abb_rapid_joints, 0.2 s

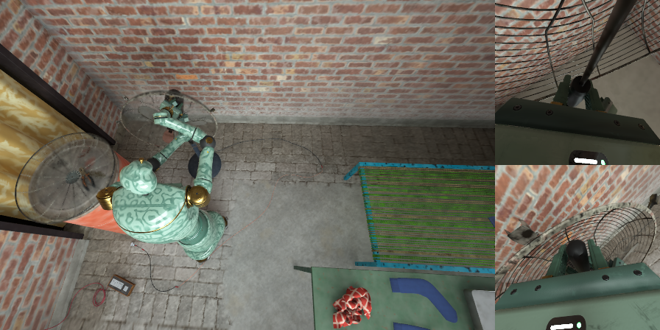R joints 96 10 -67 83 64 -118 -43, 654 -63 1286, 88 -19 -44, -40 -80 -44, 38. L joints 62 -19 -43 37 34 79 -113, 655 -35 1262, 58 12 80, -58 75 31, 26. Torso joints 372. Base. Camera -260 -539 2359, 40 3 -91, -1 -100 -4
T_ROB_R: MoveAbsJ [96.3,9.9,-67.4,83.3,63.7,-118.1,-43.0], vmax, fine, tool0;
T_ROB_R: g_MoveTo 38.2;
T_ROB_L: MoveAbsJ [62.2,-19.4,-42.8,37.3,34.1,79.2,-113.2], vmax, fine, tool0;
T_ROB_L: g_MoveTo 26.4;
Set_torso [371.9];
Set_base [0.0,0.0,0.0];

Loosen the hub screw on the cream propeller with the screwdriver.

T_ROB_R: MoveAbsJ [96.3,9.9,-67.4,83.4,63.9,-118.3,-42.9], vmax, fine, tool0;
T_ROB_R: g_MoveTo 0.2;
T_ROB_L: MoveAbsJ [62.1,-19.4,-42.8,37.4,34.2,79.2,-113.2], vmax, fine, tool0;
T_ROB_L: g_MoveTo 0.0;
